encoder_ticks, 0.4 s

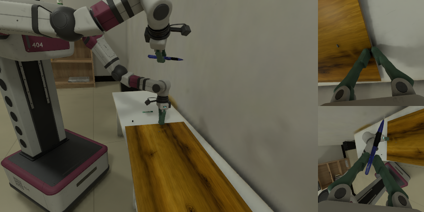R joints 87 -6 41 60 -100 34, 541 135 415, -18 68 -71, 18 -68 -71, 10. L joints 29 14 60 20 -84 41, 496 307 30, 8 -9 -99, -64 76 -12, 6. Torso joints 484. Camera 798 -448 510, -36 83 -43, 90 43 7
3042,1980,2513,2734,912,2429,10,2382,2211,2730,2275,1088,2518,6,484

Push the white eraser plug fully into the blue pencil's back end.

3045,1980,2507,2734,914,2427,0,2335,2244,2788,2368,1127,2499,8,484
